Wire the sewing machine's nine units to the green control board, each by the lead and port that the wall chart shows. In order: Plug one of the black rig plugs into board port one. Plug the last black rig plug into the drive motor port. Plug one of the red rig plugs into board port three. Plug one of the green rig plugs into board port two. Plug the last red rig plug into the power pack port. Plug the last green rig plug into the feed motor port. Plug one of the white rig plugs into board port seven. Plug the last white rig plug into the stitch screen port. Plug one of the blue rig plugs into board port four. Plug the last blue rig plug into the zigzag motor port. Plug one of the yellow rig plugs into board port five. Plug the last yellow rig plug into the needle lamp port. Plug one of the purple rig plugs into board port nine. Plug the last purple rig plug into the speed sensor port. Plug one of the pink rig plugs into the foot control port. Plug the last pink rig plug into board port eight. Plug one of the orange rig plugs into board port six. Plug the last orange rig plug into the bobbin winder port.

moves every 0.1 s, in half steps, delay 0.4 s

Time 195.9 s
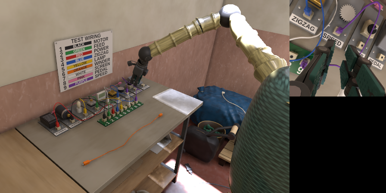C530 R492660578479592532542479588021e610549561

R491476520508478471500e457498482
R487478524508480471500
R486480528508480471500
R482482533508480471500
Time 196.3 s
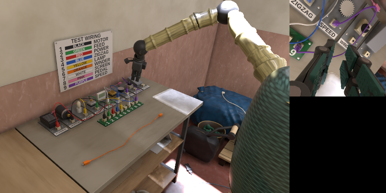C530 R493653580492594534524469592021e605545557

R479484535508480471500
R479486537508478473500
R479486537506478473500e449516481
R479488537508480471500e447524481
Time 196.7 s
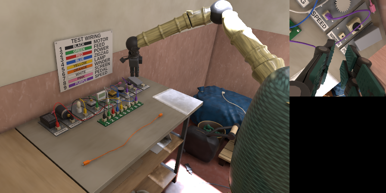C530 R490648585506592539502461592021e595544552

R477490538508480471500
R477494538508478473500
R479492537508478473500
R479494539508480473500
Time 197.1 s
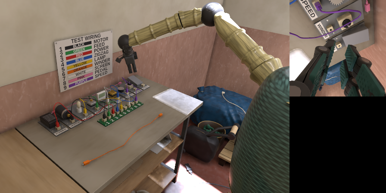C530 R486645593519587545479459588021e583547547

R477498540508480473500
R475500540508478473500
R477500540508478471500
R480500541510478472500
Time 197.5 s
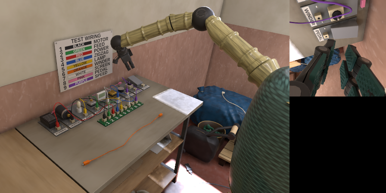C530 R481643602530578554454462580021e572552543

R477502540510478472500e461544483
R477508540508478473500
R477514540508478473500
R476528542508478473500
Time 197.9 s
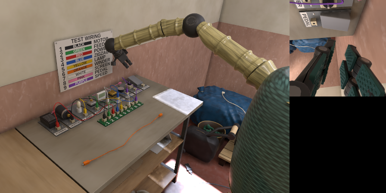C530 R475643611537568563435470570021e561560537

R475546538508480473500
R482572529506486483500
R488592516503492492511
R497590508e490576497
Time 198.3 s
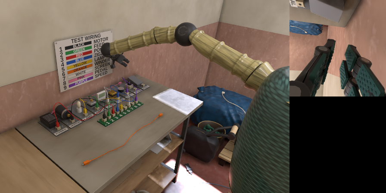C530 R470646620539556573420482557021e553570533

R498578502502498500518
R500552500
R500530498
R500510500
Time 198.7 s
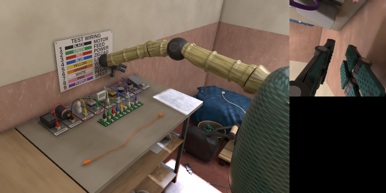C530 R467662625539550578414491549029e545588530

R502504498
hold
hold
R493506505500500502484
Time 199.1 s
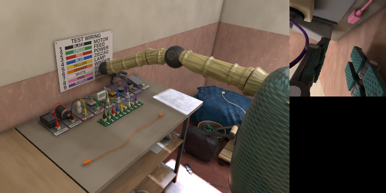C530 R466672626539549578413490549040e543599529

R488512512
R488528512500500502500
R489538510
R493540505
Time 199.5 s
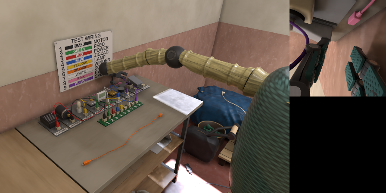C530 R466672626538549578413490549040e543599529

R498534500
R500524498
R500512498
R500506498
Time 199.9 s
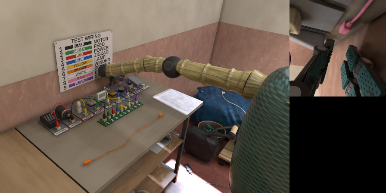C530 R464679628538550578414489549024e541612525

hold
R500502500500500500476
hold
hold
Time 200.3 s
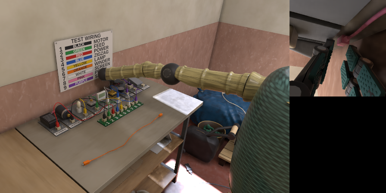C530 R464683628538550578414489549024e540620523

hold
hold
hold
R502478498
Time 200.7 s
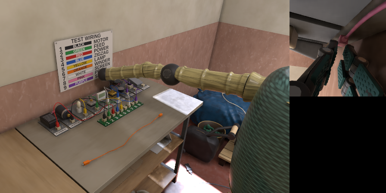C530 R464683628538550578414489549012e540621522

R504454497
R512420500500502502500
R525410505499504504500e528388540
R545426530495508511500
R563462558495514519500
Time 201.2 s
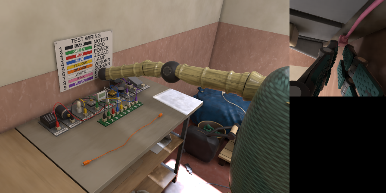C530 R464681628538549578413489549012e540618523

R571486575493516521500
R571490575493516521500
R571488573495516523500e556488551
R573486572495516523500e554496551
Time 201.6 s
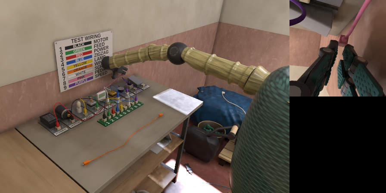C530 R471665632538553576416484553012e546595532

R574490576495516521500e554500541
R572492577495516521500e550504537
R571494575495514521500e548510538
R571490571497516523500
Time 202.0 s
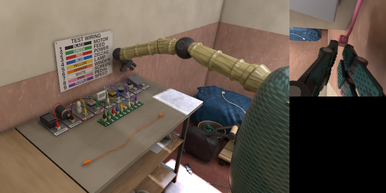C530 R484663647538561570425475562012e557590543

R567488559495518525500
R559488542494518527500
R544486514494520527500
R530486486494522529500
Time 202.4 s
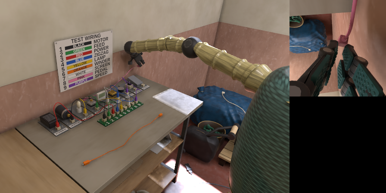C530 R502662666534571562440466572012e568592552

R517484463494520529500
R511486452492520529500
R509486448490522530500e574450522
R507488449490522530500
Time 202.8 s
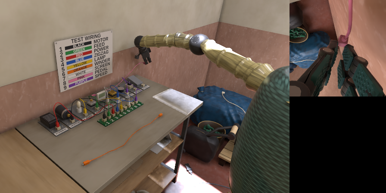C530 R513660673528580554459459582012e579589558

R507488449492522529500
R507486447492522529500
R506486445492520529500
R507486447492520529500
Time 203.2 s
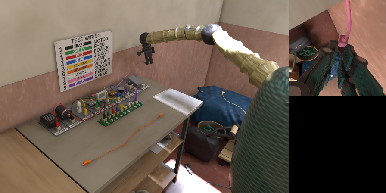C530 R516657664517587546482457589012e594575564

R507488449490522530500e575484514
R505490449490522530500e574490512
R503494447492522529500e570490508
R500496445492520529500e566494507
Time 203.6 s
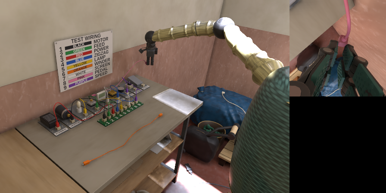C530 R517655652504592539505460592012e609567567

R496498446492520529500e561496505
R494502446492520529500e555504506
R490508447492522529500e549506505
R484514446492522529500e541508504
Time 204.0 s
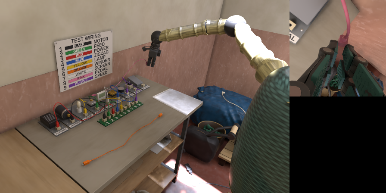C530 R518653641489593534528470591012e625563569

R480520444492520529500e533510505
R478526447492520529500e527512504
R484538456493516525500e515518506
R487548467496512517500
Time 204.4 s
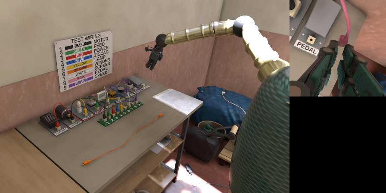C530 R517655630474591532548483586012e637563571

R494542483497506508500
R497526492
R500510498500500502500
hold
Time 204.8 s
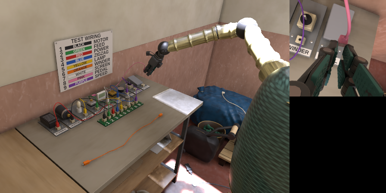C530 R513662620461586532561498579012e642565572

hold
hold
hold
hold
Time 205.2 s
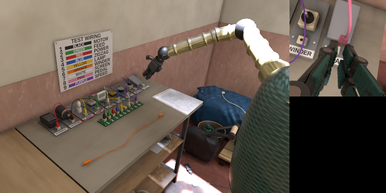C530 R512667619459585532562500578012e641567572

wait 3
R500520498500500498500
R498540498
R498546498
R500542498e488516504
R502532498e492514503
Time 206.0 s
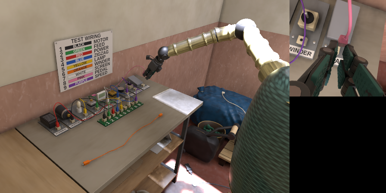C530 R512667619459585532562500578012e641567572

R502526498e494512503
R500518498
R500514498
R500510498
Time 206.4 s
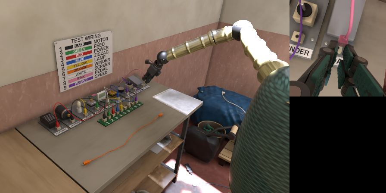C530 R512676619460586532562500578012e637569573

R500510498
R500510498
R500510498
R500514500
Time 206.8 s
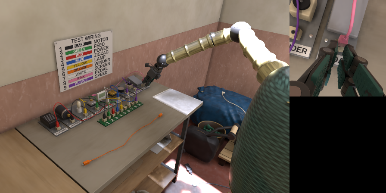C530 R512681619460586532562500578012e636571573

R500518500
R500520500
R500524500
hold
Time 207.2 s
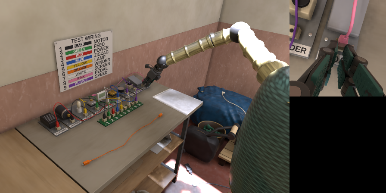C530 R512683619460585533562500578012e635572573

R500522500
hold
hold
R500526500
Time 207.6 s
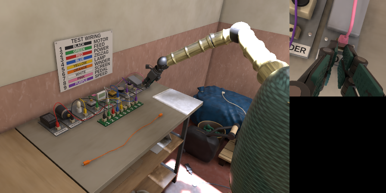C530 R512683619459585534562500578012e635572573

R500530500
R500530500
hold
hold
hold
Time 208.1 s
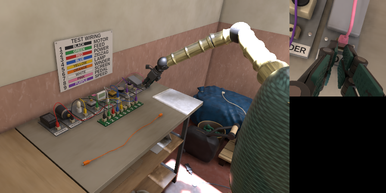C530 R512684619458584534562499578012e635572573

R498510500497500496500
R498498500500500498500
R498496498500500500500
hold
R498496498
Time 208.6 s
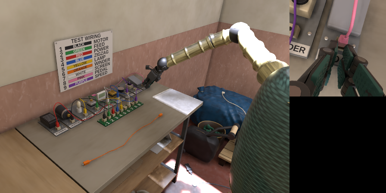C530 R512685619458584534562500578012e634573573

hold
R500498498500500500500
hold
hold
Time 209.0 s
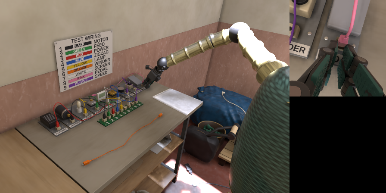C530 R512685619459585534562500578012e635572573

hold
R500498498500500500510
R500498498500500500509
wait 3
R505482493502500500500
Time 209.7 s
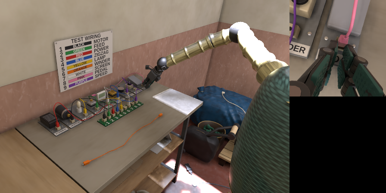C530 R512685619459585533563500578013e635572573

R514460488
R525432478496504501500
R533416473488508502504e568484496
R528416472480514501500e562488495
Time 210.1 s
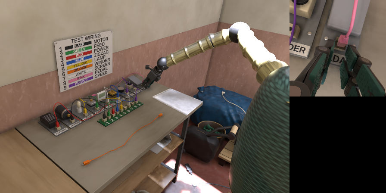C530 R512684619459585533563499578021e635572573

R525428476474520500503e544492496
R511438478469522498500e524492497
R501444478467522499500
R486454476469522498500
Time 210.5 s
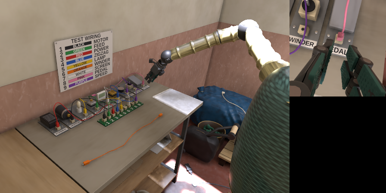C530 R518669614459586531566504575025e645568572

R472460476469522498500
R460468475469522498500
R452472475470522500500
R446476475470524500500
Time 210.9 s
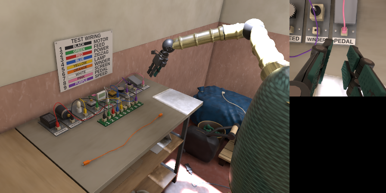C530 R520656610464592517577519561028e652566572

R440478476470524500500e441500498
R436480473470522500500e439510501
R434482473470522500500e439510499
R434482475470522500500e439506495
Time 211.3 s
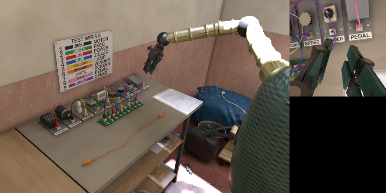C530 R511650604466594502586530542028e644563571

R434482473470522502500
R434484473470522502500
R434486475470522500500
R432490475470522500500
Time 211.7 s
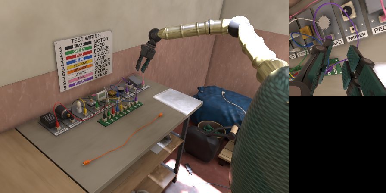C530 R497646599466593486591537518028e630564570

R432492473472524502500
R434496473472524500500
R434496473470522500500e448530491
R434500475470522502500e451538495
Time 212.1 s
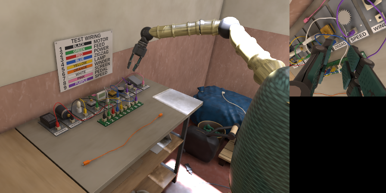C530 R483642593462588471592538494028e617566569

R432502477470522502500e452540493
R432504475470524502500
R432506473470524500500
R433506471470522500500
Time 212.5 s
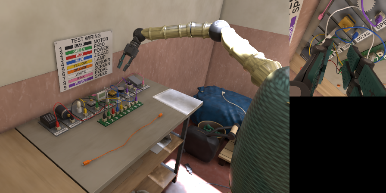C530 R468642587457580459590534471028e604570566

R432506473472522502500
R432510475472524502500
R432512475470524502500
R432526477470522500500
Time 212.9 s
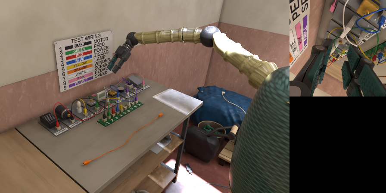C530 R453643582449570450583524449028e593578564

R430544480472522500500
R444570488480518501500
R463590497488512502500
R480592503494506503500
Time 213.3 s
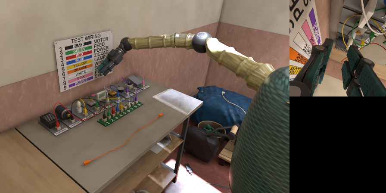C530 R439645577440558445573511432028e582586560

R489584506
R493560505e479552483
R496534501e488534490
R500514500
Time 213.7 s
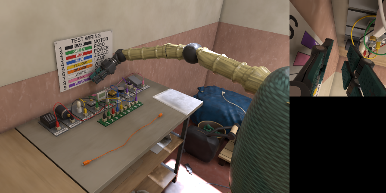C530 R428661575434550444565500424028e571601554

hold
R500502498
hold
R500500498500500500496
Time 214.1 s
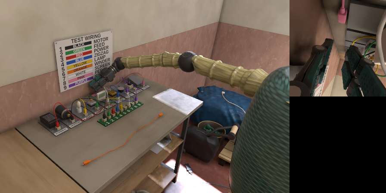C530 R426673576434550444565501424028e566612550

R496502503
R491510507500498498500
R489524506
R490536503
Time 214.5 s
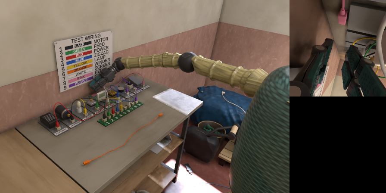C530 R426673576434550444565501424028e565613550

R496538503
R498534500
R500524500
R500514498
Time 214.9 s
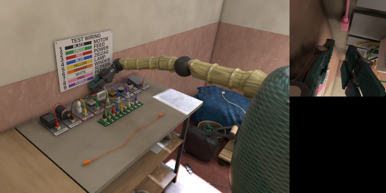C530 R425677577435550443565500424024e560617545

R500504500
R500502498
hold
R500500498500500500476
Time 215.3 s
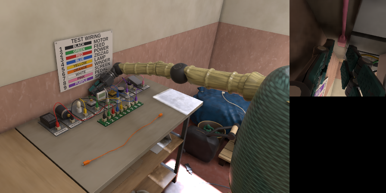C530 R424683577435550443565500424024e555625538

hold
hold
hold
hold
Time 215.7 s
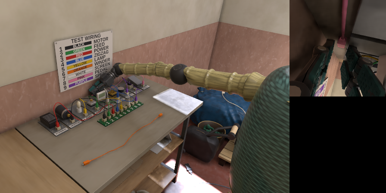C530 R425684577434550444565500424024e554626537

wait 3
R500478498
R503454495
R509422495
R513402492502498500500
R515394490510492501500
